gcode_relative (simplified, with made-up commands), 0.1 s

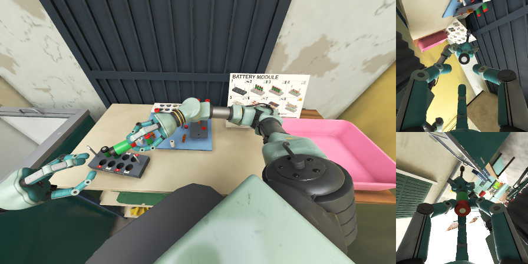R 427 -44 1058, 1 100 -7, -100 0 -7, 25, tips 0 -19 146, 19 11 146, -18 10 146. L 419 90 1064, -2 -100 -7, 100 -1 -8, 47, tips 0 32 146, 27 -16 146, -28 -16 146. Base. Head -37 47. Camera 89 -48 1390, 54 -41 -73, -60 -80 0

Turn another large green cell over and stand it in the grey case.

T1 G91 G1 X-0.1 Y0.1 Z0.7 A0.0 B0.0 C0.0 S10.4
T2 G91 G1 X0.2 Y-11.8 Z0.0 A-0.2 B0.0 C0.0 S47.6
